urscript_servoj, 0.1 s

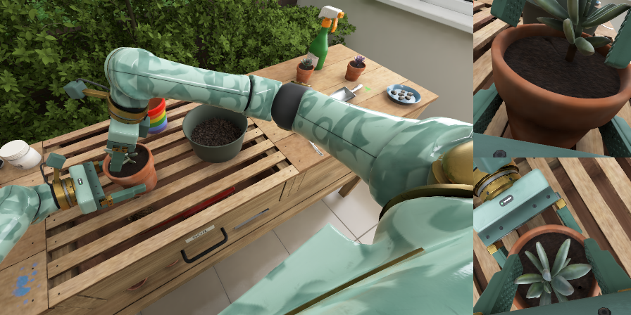R joints 74 20 -62 91 96 -92 20, 556 4 123, 18 47 -87, 93 -36 0, 67. L joints 56 26 -60 71 141 -62 111, 546 2 48, 0 -96 -29, -100 0 -1, 92. Torso joints 272. Camera 155 -43 499, 50 -35 -79, -58 -82 0
servoj([1.2978, 0.3520, -1.0871, 1.5956, 1.6802, -1.6117, 0.3560]) # right
rq_move(99) # right
servoj([0.9821, 0.4472, -1.0469, 1.2404, 2.4656, -1.0782, 1.9414]) # left
rq_move(41) # left
set_torso([0.272])

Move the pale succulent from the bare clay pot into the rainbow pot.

servoj([1.3082, 0.3554, -1.0855, 1.6009, 1.6939, -1.6206, 0.3649]) # right
rq_move(113) # right
servoj([0.9810, 0.4496, -1.0464, 1.2442, 2.4663, -1.0774, 1.9414]) # left
rq_move(55) # left
